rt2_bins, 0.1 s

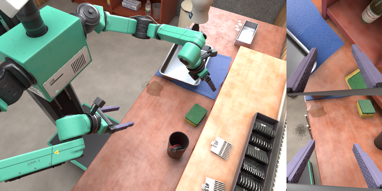R 372 -16 138, 26 73 -63, 94 -33 0, 79. L 594 335 92, 44 33 -84, 80 -56 20, 71. Camera 623 -291 805, -29 49 -82, 86 51 0

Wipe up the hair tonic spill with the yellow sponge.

0 128 126 128 127 129 128 4 128 112 127 125 129 134 20
